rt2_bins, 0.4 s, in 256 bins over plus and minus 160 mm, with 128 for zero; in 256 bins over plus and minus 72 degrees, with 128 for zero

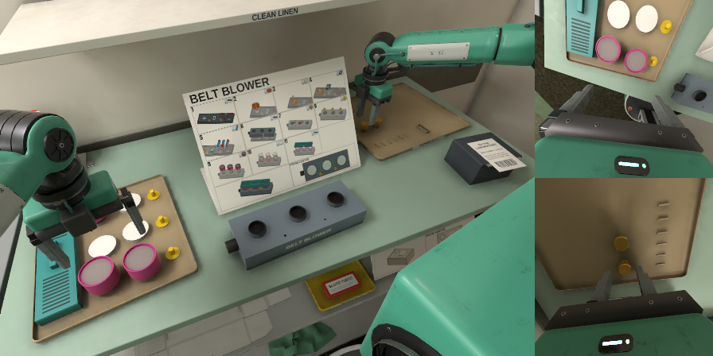R 646 -374 58, 0 0 -100, -100 6 0, 44. L 491 389 188, 0 0 -100, 0 -100 0, 110. Base. Camera 96 294 610, 62 -35 -70, -52 -85 -4

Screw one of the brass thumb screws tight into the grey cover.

0 126 127 113 128 128 128 152 128 128 128 128 128 128 0 128 128 128
